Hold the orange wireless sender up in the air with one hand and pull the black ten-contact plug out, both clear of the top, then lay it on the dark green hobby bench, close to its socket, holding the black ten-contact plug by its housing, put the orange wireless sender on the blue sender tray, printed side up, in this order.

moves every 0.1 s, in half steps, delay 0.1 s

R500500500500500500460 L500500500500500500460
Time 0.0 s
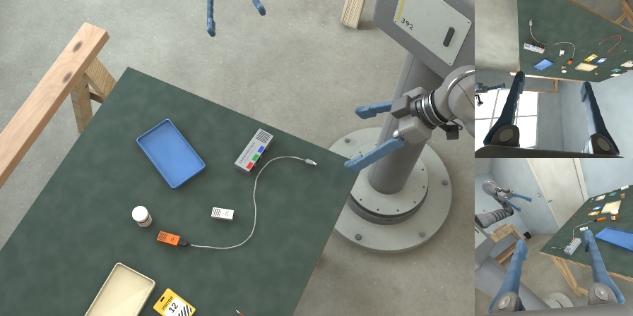C565 R480788472524507403406527479124e537822553 L542764375432573505477485404124e636757318

R494498487506502497460 L498502500496504501460
R483496464513506494460 L496508501492512499460
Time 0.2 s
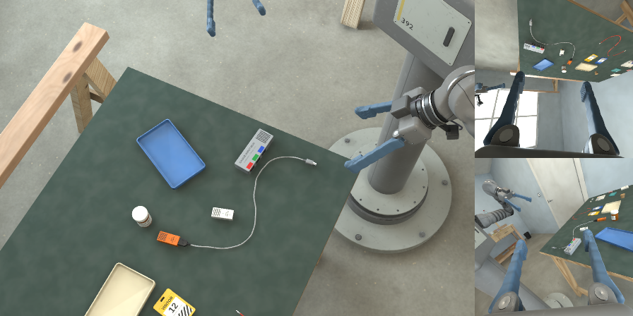C565 R480788472524507403406527479124e537822553 L542764375432573505477485404124e636757318

R467494432523510493500 L494514501484520498460
R453492403531516490460 L492518501478528499460
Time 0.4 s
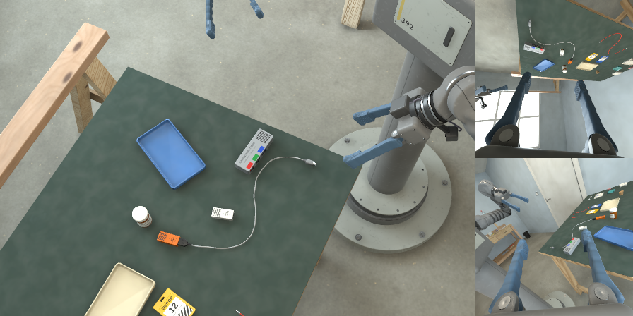C565 R478788469523511403406530481108e535821553 L542765376432573505473482405086e636757318

R445490386535522491467e407476470 L490520501473534497460
R442488379535526491500e400468461 L490522501473536497460
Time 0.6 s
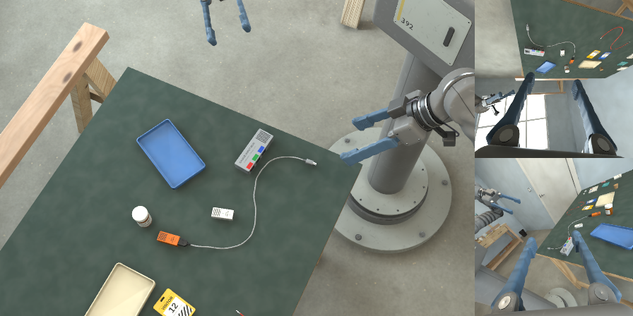C565 R474787460519520404407534488074e529819551 L541767376433574506465475410084e636756318

R439486375533528494500e395462455 L488524502471536498460
R437486375532528496500e393454450 L490524499471536498474
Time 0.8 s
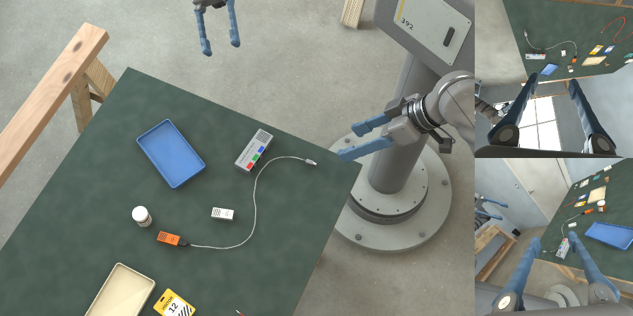C565 R469786450513530405407537499062e520817548 L540769376435576507455469416055e636756318

R439488375530530498500e393450439 L488524500471538498500
R439488375528532500500e398448429 L490522499471538498500
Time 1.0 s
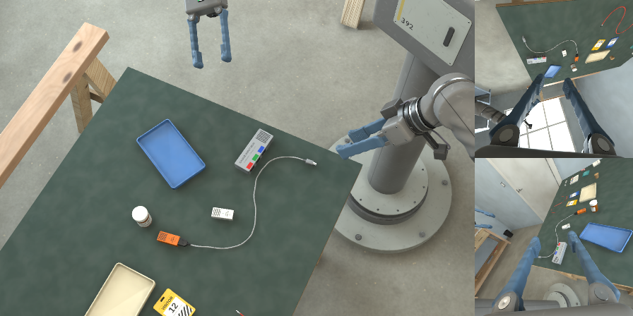C565 R464785439507538408408538509062e511813544 L539771376436577507446462425042e636756318

R439488373525532503500e404450416 L490524501472536500500
R437490373523532505500e413450403 L490524501472536500500
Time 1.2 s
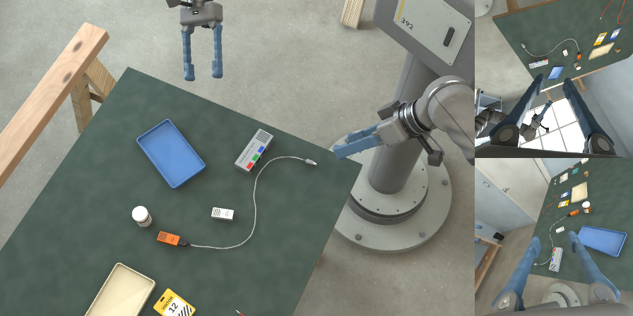C565 R459784428499546411410537521062e501808538 L538773376438578508438456435042e635755318

R439492373521534505500e423454391 L490524501472536500500
R441492373519534506500e432456380 L490522499471536498500
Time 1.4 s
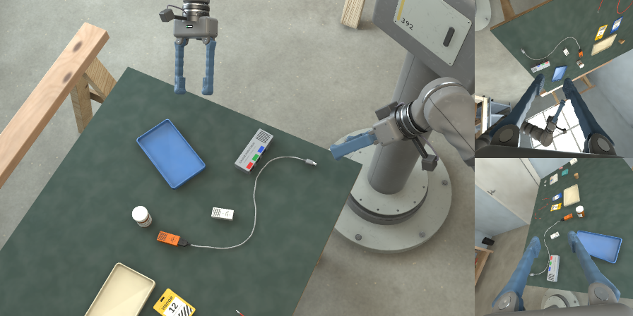C565 R453784417490552415411534531062e493804530 L538775376439579508431451446042e635755318

R441492373517536506500e441452377 L490522499471536498500
R443496372517536506500e444438382 L488522500471538498500
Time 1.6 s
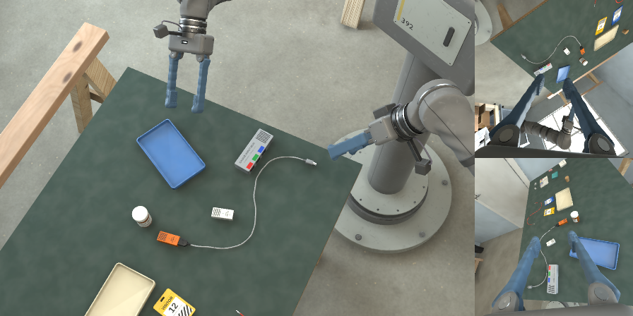C565 R448783406482557420415531542062e487800520 L537777376440580507426448458042e634754318

R445500370515536506500e449422390 L488524502471538498500
R445504370515536506500e454412393 L490524501471536498500
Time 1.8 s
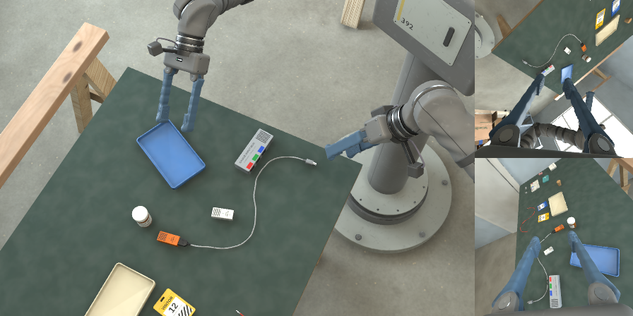C565 R443783395473561425419528552062e482795510 L536779376442581507421445472042e633753318

R447512372513536506500e465410388 L490524501471536498500
R449520374513536506500e478412382 L490524499471536498500
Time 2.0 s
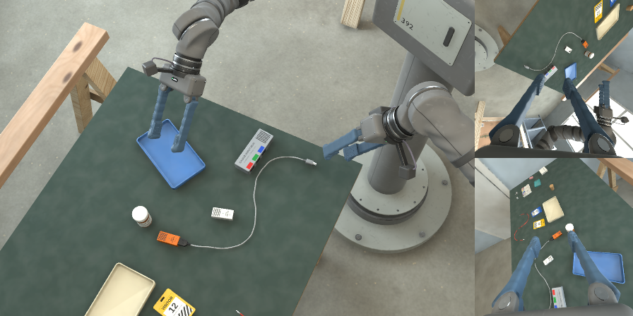C565 R439783384465564431425524561062e478788501 L535781376443582506418444485042e631753318

R463542384513538506500e487414389 L490524499471538498500
R477568398513538506500e495414400 L488522500471536498500
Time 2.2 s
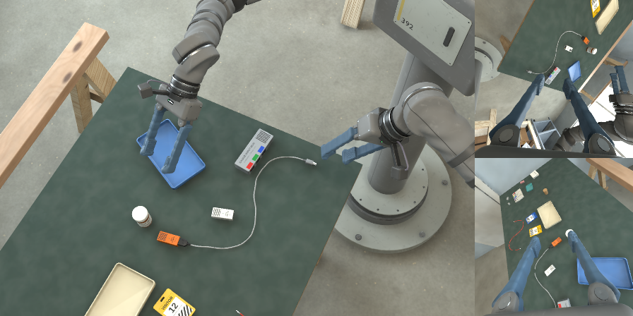C565 R434785373457566438431521570062e476780491 L534783376444583506417444499042e630752318

R499596432513538506500e498420424 L488522502471536498500
R516616470513536504500e501428443 L488522502471536498500
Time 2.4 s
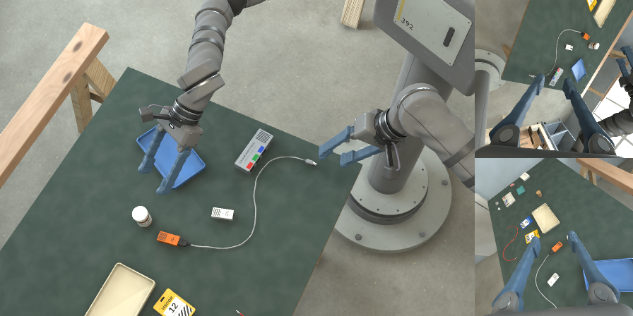C565 R433792364450568446439517578062e475773481 L533785376445584505417445513042e629751318

R526630495513536504500e505440449 L490522501471538498500
R526636501512536502500e516460435 L490524499471538498500
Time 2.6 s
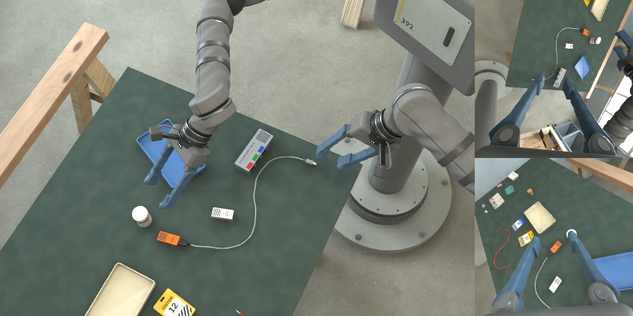C565 R435802362443569454448513584062e475766476 L532787376447584503419448527042e627750319

R512632484514536500500e536476403 L490524499472536500500
R495624458516536498500e563492365 L488524500472536500500
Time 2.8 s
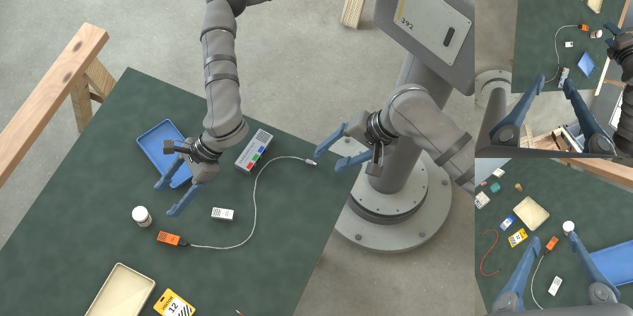C565 R437814362438569463457509590062e476762471 L531789376448585502423451540042e626749319

R478604442516532498500e585502348 L490522499471536498500
R472586443514526498500e599514352 L490522499471536498500
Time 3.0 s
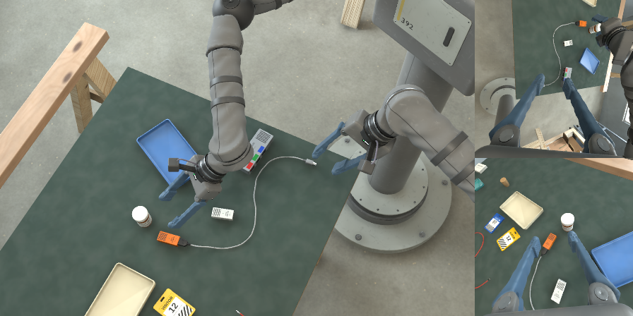C565 R436825358435572474467505594062e480761461 L530791376448585500428455552042e625748319

R474558457510518499500e586518388 L488522500471536498500
R483538476e560518432 L488522502471536498500
